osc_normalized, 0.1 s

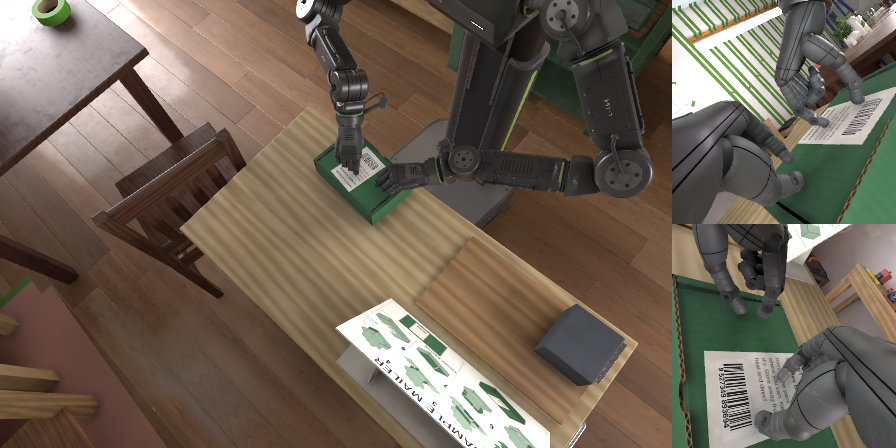R 442 6 76, 2 2 -100, 73 68 3, 21, tips 14 14 105, 14 59 105, 6 37 59, -8 34 53, -18 33 48. L 434 96 80, 45 -36 -82, -64 50 -58, 3, tips 13 -29 104, 13 -53 106, 6 -36 62, -8 -34 56, -18 -33 50. Base. Camera 774 475 1071, -18 -35 -92, -75 65 -11

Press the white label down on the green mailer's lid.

[-0.002, -0.004, 0.000, 0.000, 0.000, 0.000, 0.39, -0.002, -0.021, -0.001, 0.000, 0.020, 0.001, 0.000, 0.000, 0.000, 0.000, 0.000, -0.009, -0.001, 0.000, -0.008, 0.000, 0.000, 0.000, 0.000, 0.000, 0.000, 0.64, 0.000, 0.000, 0.000, 0.000, 0.000, 0.000, 0.000, 0.000, 0.000, 0.000, 0.000, 0.000, 0.000, 0.000, 0.000, 0.000, 0.000, 0.000]
